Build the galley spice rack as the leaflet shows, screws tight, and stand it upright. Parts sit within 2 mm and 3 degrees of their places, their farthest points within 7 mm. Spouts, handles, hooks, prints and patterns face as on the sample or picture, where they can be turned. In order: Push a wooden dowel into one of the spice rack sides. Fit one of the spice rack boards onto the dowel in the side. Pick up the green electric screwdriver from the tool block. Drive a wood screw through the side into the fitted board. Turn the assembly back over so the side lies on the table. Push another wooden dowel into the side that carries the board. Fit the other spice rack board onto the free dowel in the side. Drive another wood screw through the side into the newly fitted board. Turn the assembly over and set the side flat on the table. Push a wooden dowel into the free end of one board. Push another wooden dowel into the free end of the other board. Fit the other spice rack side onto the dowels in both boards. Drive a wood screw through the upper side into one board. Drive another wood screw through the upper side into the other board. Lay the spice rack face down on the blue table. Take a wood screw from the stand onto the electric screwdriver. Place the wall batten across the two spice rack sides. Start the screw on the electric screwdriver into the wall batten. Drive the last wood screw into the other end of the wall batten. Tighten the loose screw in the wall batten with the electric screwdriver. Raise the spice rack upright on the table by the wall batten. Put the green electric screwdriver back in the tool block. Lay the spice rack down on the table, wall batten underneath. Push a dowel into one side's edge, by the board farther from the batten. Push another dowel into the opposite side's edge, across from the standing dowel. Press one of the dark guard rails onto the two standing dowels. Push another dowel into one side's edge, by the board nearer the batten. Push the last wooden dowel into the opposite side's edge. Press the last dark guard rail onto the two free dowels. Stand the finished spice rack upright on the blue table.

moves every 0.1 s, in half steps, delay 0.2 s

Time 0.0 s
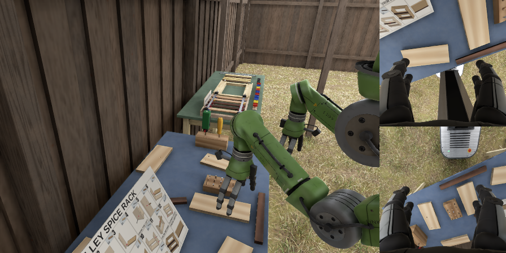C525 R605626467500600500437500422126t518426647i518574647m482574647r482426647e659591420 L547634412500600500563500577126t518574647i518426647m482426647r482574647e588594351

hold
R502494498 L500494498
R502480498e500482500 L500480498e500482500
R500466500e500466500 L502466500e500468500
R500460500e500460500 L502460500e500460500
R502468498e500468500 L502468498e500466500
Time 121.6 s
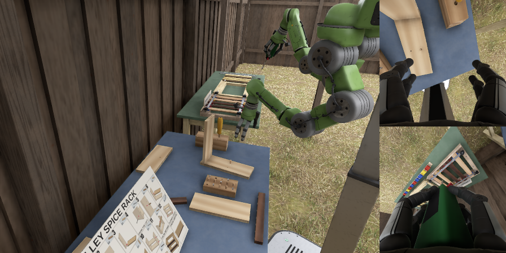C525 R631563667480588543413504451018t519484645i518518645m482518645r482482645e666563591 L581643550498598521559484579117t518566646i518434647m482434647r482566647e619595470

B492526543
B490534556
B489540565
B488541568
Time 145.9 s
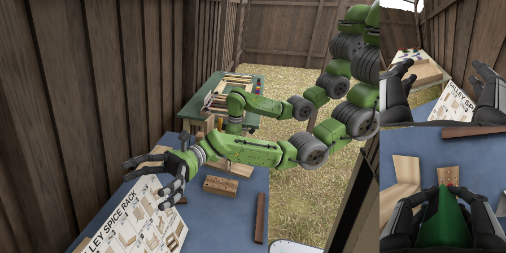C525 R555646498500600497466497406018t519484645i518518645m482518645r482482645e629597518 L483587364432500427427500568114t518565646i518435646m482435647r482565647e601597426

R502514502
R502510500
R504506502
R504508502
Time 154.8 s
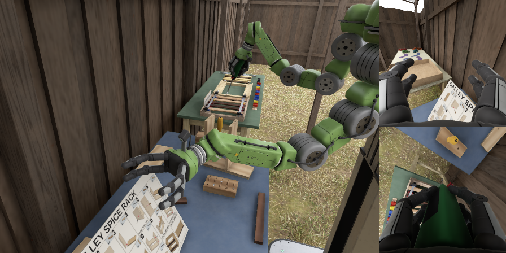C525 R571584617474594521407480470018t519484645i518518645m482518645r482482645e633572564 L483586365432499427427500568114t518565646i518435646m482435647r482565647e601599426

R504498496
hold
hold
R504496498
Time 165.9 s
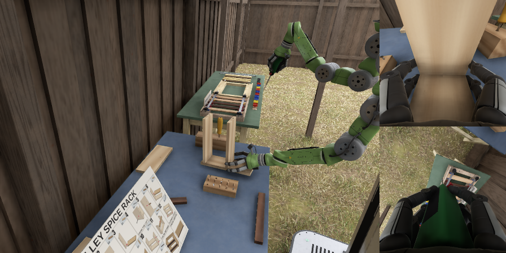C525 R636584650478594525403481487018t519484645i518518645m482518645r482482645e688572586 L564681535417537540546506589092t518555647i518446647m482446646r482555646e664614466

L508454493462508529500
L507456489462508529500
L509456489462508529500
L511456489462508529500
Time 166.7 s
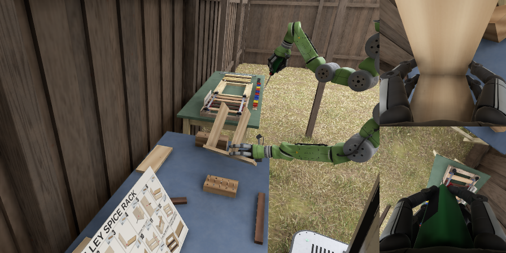C525 R636584650478594525403481487018t519484645i518518645m482518645r482482645e688572586 L566666532409527533542564564092t518555647i518446647m482446646r482555646e671613460

L509458489464506527500
L509458489464504525500
L511458489464504525500
L511458489464504525500
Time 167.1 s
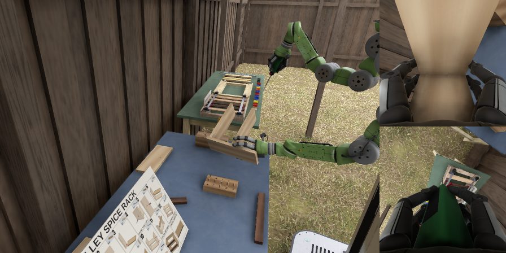C525 R636584650478594525403481487018t519484645i518518645m482518645r482482645e688572586 L568657529407518531529589536093t518555647i518447647m482446646r482555646e673613457

L511458489464504525500
L511456489464504527500
L511460489464504527500
L509460489464504525500
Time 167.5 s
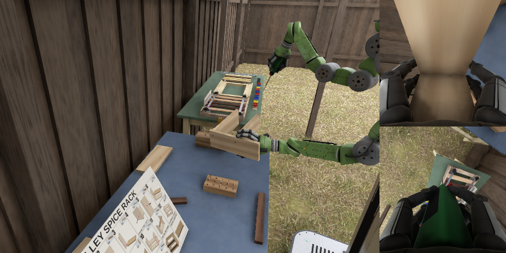C525 R636584650478594525403481487018t519484645i518518645m482518645r482482645e688572586 L570649528405511529513599506093t518555647i518447647m482446646r482555646e676612454

L509460489464504525500
L509460489464502525500
L509462491464502525500
L510460493464502525500
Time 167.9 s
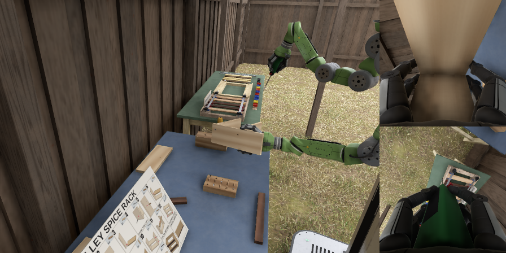C525 R636584650478594525403481487018t519484645i518518645m482518645r482482645e688572586 L572642526405504530497598479093t518555647i518447647m482446646r482555646e678611452

L508460495466502527500
L506462496466500527500
L504462498464500527500
L502464502464500529500
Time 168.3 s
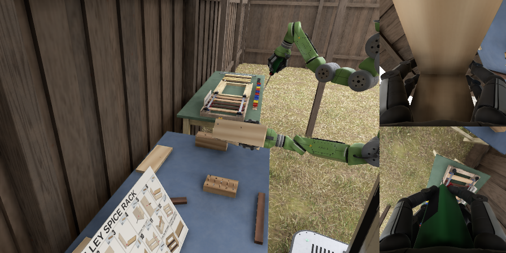C525 R636584650478594525403481487018t519484645i518518645m482518645r482482645e688572586 L573634525406495533477582448093t518555647i518447646m482446646r482555646e680610449

L498468504466498529500
L491474509468496531500
L485480515468496531500
L478488522468496533500
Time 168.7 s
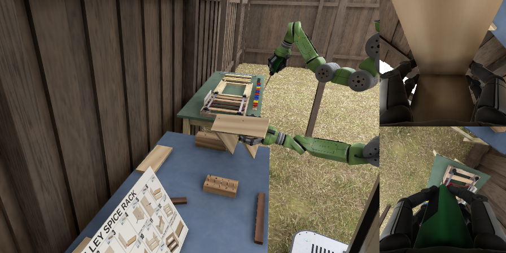C525 R636584650478594525403481487018t519484645i518518645m482518645r482482645e688572586 L573627526408486535463558427093t518555647i518447646m482446646r482555646e681610449

L472494526470496532500
L472502524474496530500
L476508522476496528500
L483512515478498526500
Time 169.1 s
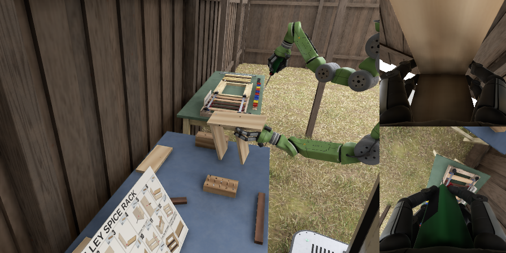C525 R636584650478594525403481487018t519484645i518518645m482518645r482482645e688572586 L569625530411474538456528415093t519555647i518446646m482446646r482554646e675612456

L489514511482498521500
L496520504489498515500
L500524500495498510500
L502524498
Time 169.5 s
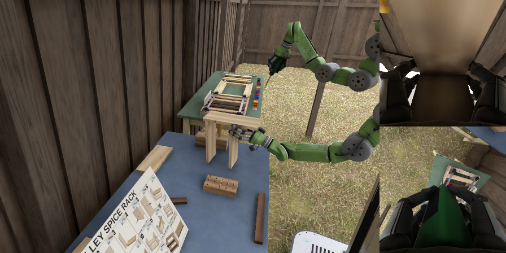C525 R636584650478594525403481487018t519484645i518518645m482518645r482482645e688572586 L564628535416466541454505411092t519555646i518446646m482446646r482554646e668613462

L500518498
hold
L502504496
hold
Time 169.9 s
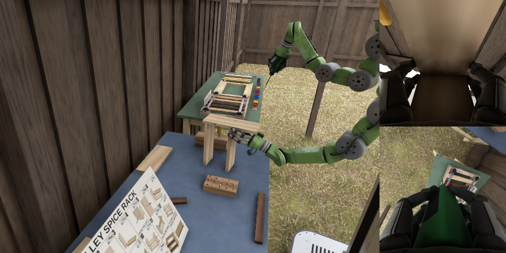C525 R636584650478594525403481487018t519484645i518518645m482518645r482482645e688572586 L564633535417463542455500411092t519555646i518446646m482446646r482554646e664613466

hold
R491498489502498500500
R482500479502496500500e495502488
R472502472504494502500e491504485
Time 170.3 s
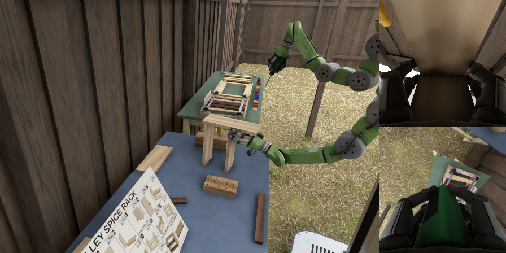C525 R636584650478594525403481487018t519484645i518518645m482518645r482482645e688572586 L564633535417463542455500411092t518555646i518446646m482446646r482554646e664613466

R461500467506492502500e487508481
R453504458506490502500e482510479
R444506450506488502500
R435506443508486503500
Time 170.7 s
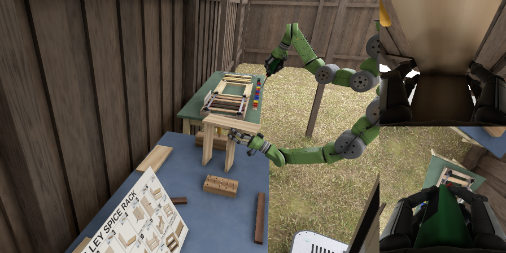C525 R629585644476593527404480481018t519484645i518518645m482518645r482482645e686574583 L564633535417463541455500411092t518555646i518446646m482446646r482555646e663613466

R427504435508484503500
R420506426506484502500
R416504420506482502500
R415500412504482500500
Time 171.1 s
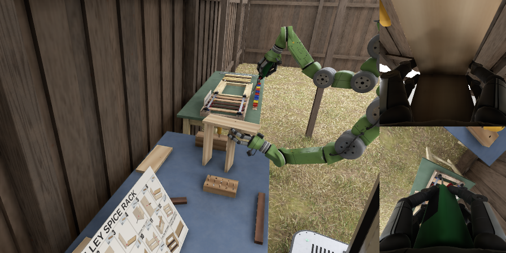C525 R614587632472591529407481470018t519484645i518518645m482518645r482482645e681577577 L564633535417463541455500411092t518555646i518446646m482446646r482555646e664613466

R417494408500480498500
R420492404498480496500
R422488402498482494500
R426484401495482492500
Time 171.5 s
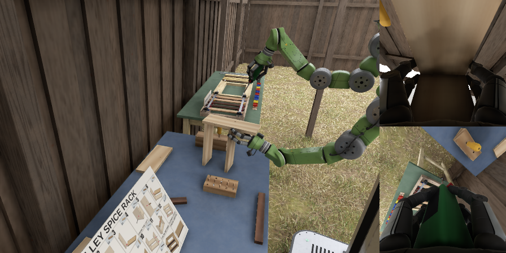C525 R595588614469591527411483458018t519484645i518518645m482518645r482482645e672577570 L564634535417463541455500411092t518555646i518446646m482446646r482555646e664613466

R430482399495482492500
R434480397493482490500
R436478395493482490500
R440474392493482488500
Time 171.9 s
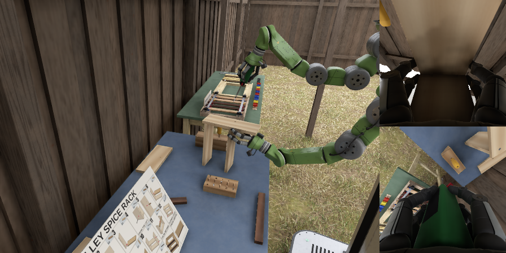C525 R579586593472594521416487447018t519484645i518518645m482518645r482482645e661570563 L564634535417463541455500410092t518555646i518446646m482446646r482555646e664613466

R447474390491482487500
R456470391491480487500
R466470392491480485500
R480472399491482485500e465424463
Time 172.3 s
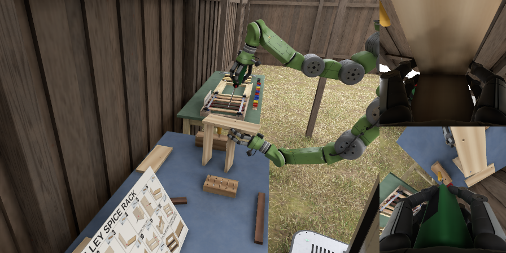C525 R566581569480597513423492437018t519484645i518518645m482518645r482482645e649557555 L564634535417463541455500410092t518555646i518446646m482446646r482555646e664613466

R493478408489484485500 Le496500502
R502490426489484485500
R508502441489486485500
R507510465489490489500
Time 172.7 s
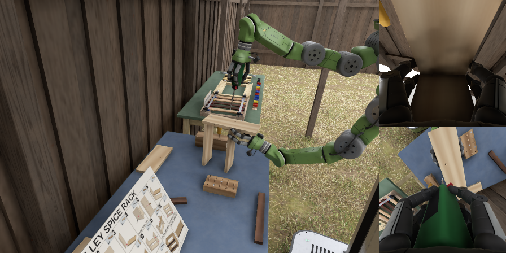C525 R562577548490599504431496428018t519484645i518518645m482518645r482482645e642542546 L564634535417463541455500411092t518555646i518446646m482446646r482555646e663612466

R509518485492494495500
R508514497496496498500
hold
hold
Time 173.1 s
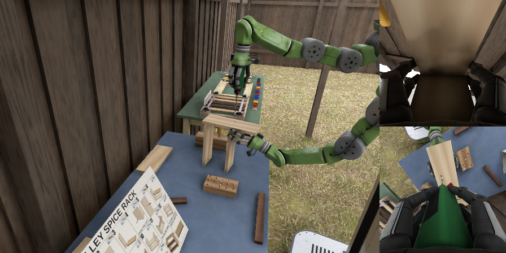C525 R563580541498600498435497424018t519484645i518518645m482518645r482482645e639538544 L564634535417463541455500411092t518555647i518446646m482446646r482554646e664613466

hold
hold
hold
R506504500
R510512497502500498500
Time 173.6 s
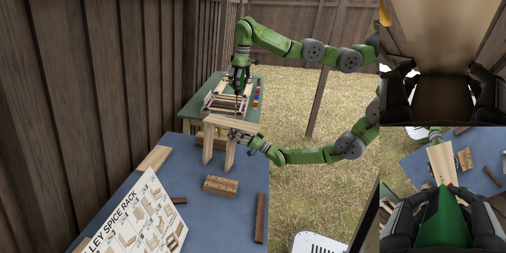C525 R563581541498600497436497423018t519484645i518518645m482518645r482482645e639539544 L564634535417463542455500411092t518555647i518446646m482446646r482554646e664613466

R510518497
R508520499
R506518500
R506514500
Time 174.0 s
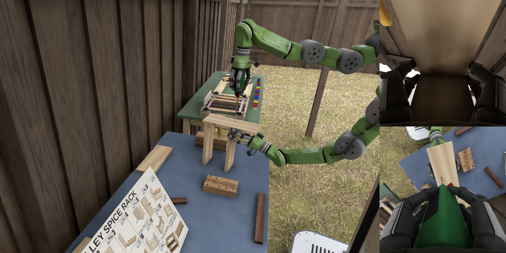C525 R563583541499600498436498423018t519484645i518518645m482518645r482482645e639541543 L564633535417463542455501411092t518555647i518446646m482446646r482554646e664613466

hold
hold
R504504500
hold
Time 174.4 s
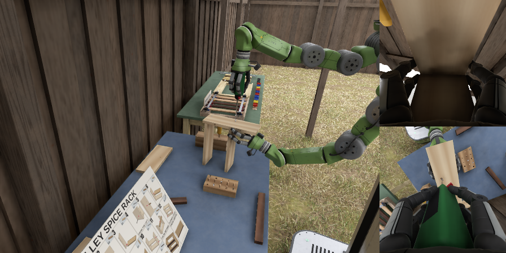C525 R564586541498600498436498423018t519484645i518518645m482518645r482482645e640543543 L564633535417463542455500411092t518555647i518446646m482446646r482554646e664613466

hold
R504506500
R506514500502502498500
R506516500
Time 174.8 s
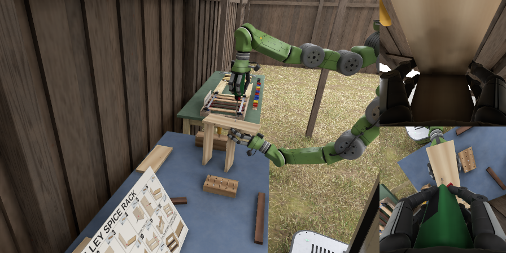C525 R564587541499600498436498423018t519484645i518518645m482518645r482482645e640544543 L564633535417463542455501411092t518555647i518446646m482446646r482554646e664613466

R504510500500500500500
R504510500
R506510500i501458472m501458473r501540477
R506512500
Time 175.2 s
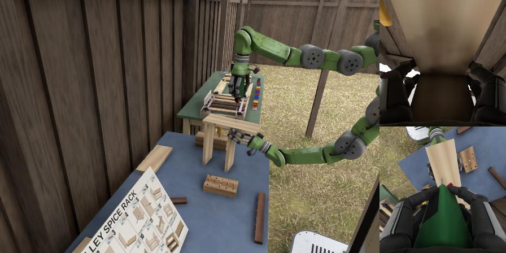C525 R564590541500600499435499424018t519484645i518518645m482518645r482482645e640545543 L564633535417463542455501411092t518555647i518446646m482446646r482554646e664613466

hold
R504514502 Li500567477r500431478
R504516502
hold
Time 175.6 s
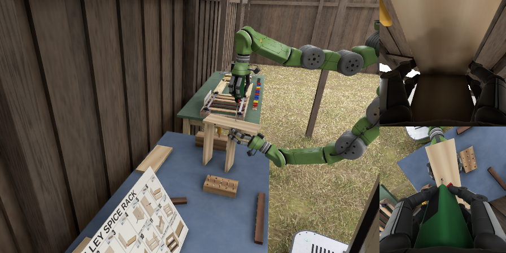C525 R564590541499600499436498423018t519484645i518518645m482518645r482482645e640546543 L564634535417463542455500411092t518555647i518446646m482446646r482554646e664613466

R506518500
hold
R506518502
R506520502
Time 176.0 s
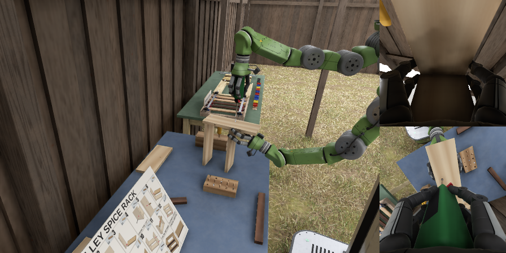C525 R564591541499600499436498423018t519484645i518518645m482518645r482482645e640546543 L564634535417463542455500411092t518555647i518446646m482446646r482554646e664613466

hold
hold
R506518504
hold
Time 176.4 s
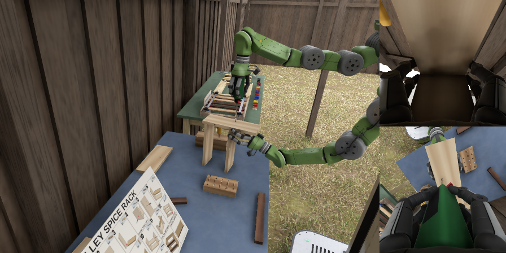C525 R564591540499600499436498423018t519484645i518518645m482518645r482482645e640547543 L564634534417463542455500411092t518555646i518446646m482446646r482555646e663613466

hold
hold
R508518503
R508526501
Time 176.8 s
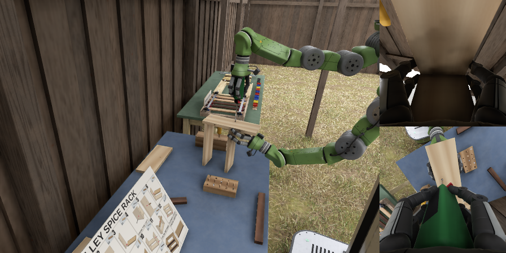C525 R564591541499600499436498423018t519484645i518518645m482518645r482482645e640547543 L564634534417463542455500411092t518555646i518446646m482446646r482555646e663613466

R506534502
R506538504t499529484i500459475m500458474r500541475
R506540504
R506542504
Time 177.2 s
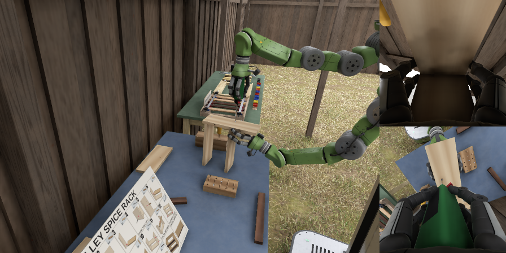C525 R564592540498600499436498423018t519484645i518517645m482518645r482482645e640547543 L564634534417463542455500411092t518555646i518446646m482446646r482555646e663613466

R506544504
R506544504
R506544504
R506546504
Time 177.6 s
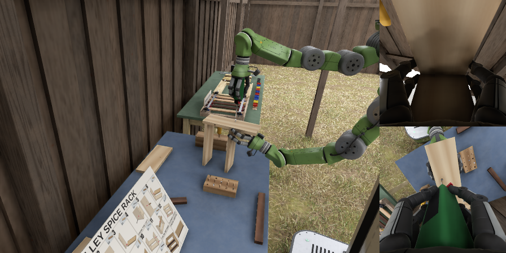C525 R564592540498600499436498423018t520484645i518518645m482518645r482482645e639547543 L564634534417463542455500411092t518555646i518446646m482446646r482555646e663613466

hold
hold
hold
R506544504
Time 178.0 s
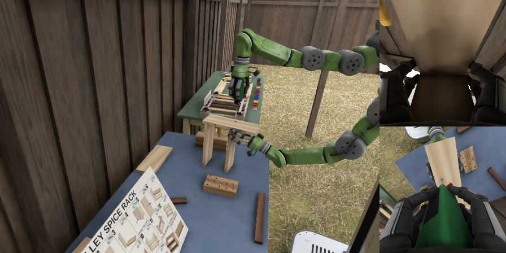C525 R564593540498600499436498423018t520484645i518518645m482518645r482482645e639548544 L564634534417463542455500411092t518555646i518446646m482446646r482555646e663613466

R508544503
R508544503
R506544504
R506544504
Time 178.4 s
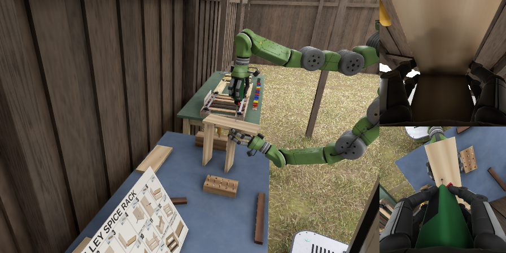C525 R564593540498600499437498423018t520484645i518518645m482518645r482482645e639548543 L564634534417463542455500411092t518555647i518446646m482446646r482555646e663613466

R506546504
hold
hold
hold
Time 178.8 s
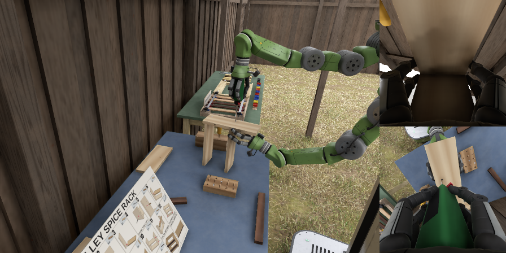C525 R564593540498600499437498423018t520484645i518518645m482518645r482482645e639548544 L564633534417463542455500411092t518555646i518446646m482446646r482555646e663613466

hold
R508544503
R508544503
R506546504
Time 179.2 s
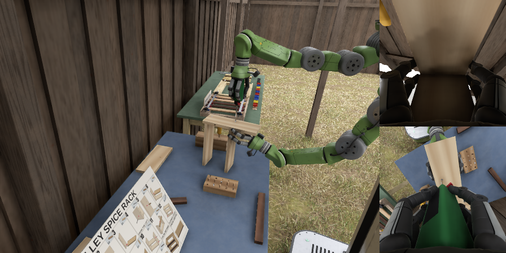C525 R564594540498600499437498423018t520484645i518518645m482518645r482482645e639548544 L564634534417463542455500411092t518555647i518446646m482446646r482555646e663613466

hold
hold
R508546503
hold
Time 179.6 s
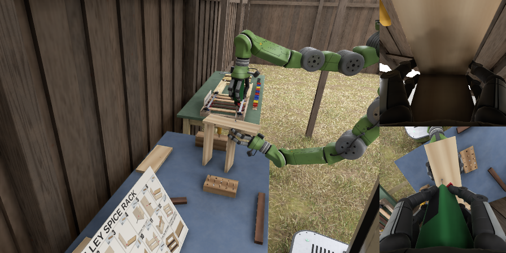C525 R564594540498600499437498423018t520484645i518518645m482518645r482482645e639548544 L564633534417463542455500411092t519555647i518446646m482446646r482555646e663613466

R508546503
R506546504
R506548504
hold
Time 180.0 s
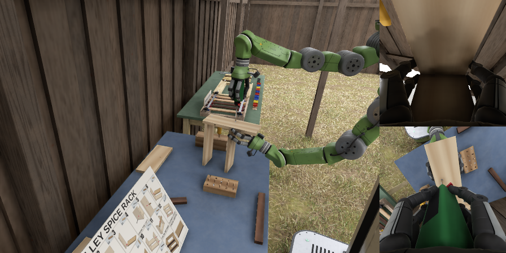C525 R564594540498600499437498423018t520484645i518518645m482518645r482482645e640549544 L564633534417463542455500411092t519555647i518446646m482446646r482555646e663613466

hold
R508548503
hold
hold
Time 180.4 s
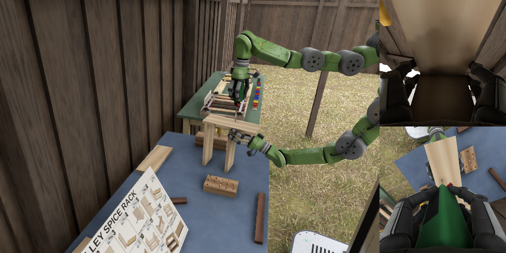C525 R564595540498600499437498422018t520484645i518518645m482518645r482482645e639549543 L564633534417463542455500411092t519555647i518446646m482446646r482555646e663613466

R506548504
hold
hold
hold
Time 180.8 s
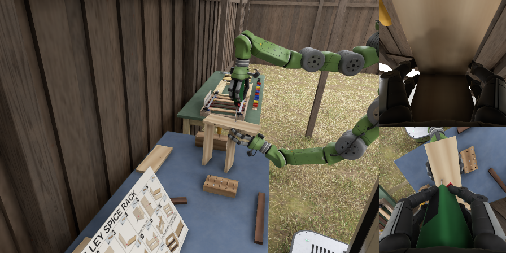C525 R564595540498600499437498422018t519484645i518518645m482518645r482482645e639549543 L564633534417463542454500411092t519555647i518446646m482446646r482555646e663613466

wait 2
R508536503
R508524503
R506510504
R506494504
R508478503
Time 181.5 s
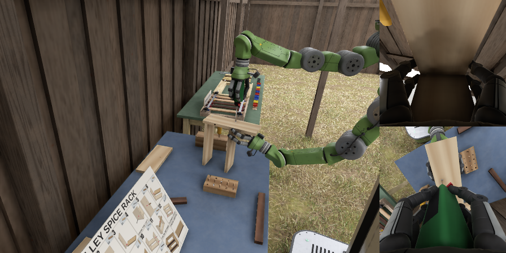C525 R564595540499600499437498422018t519484645i518518645m482518645r482482645e640549543 L564634534417463542454500411092t518555647i518446646m482446646r482555646e663613466

R508466501
R508470499
hold
hold
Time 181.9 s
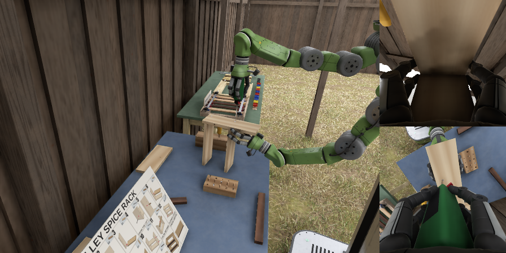C525 R564592541500600499436499423018t520484645i518518645m482518645r482482645e640547543 L564634535417463542455500411092t518555647i518446646m482446646r482554646e664613466

hold
hold
hold
hold
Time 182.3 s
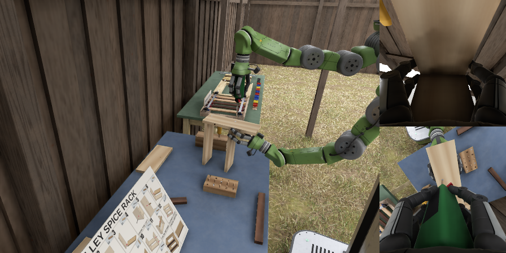C525 R564590541500600499436499424018t520484645i518518645m482518645r482482645e640546543 L564633535417463542455501411092t518555647i518446646m482446646r482554646e664613466

hold
hold
hold
hold
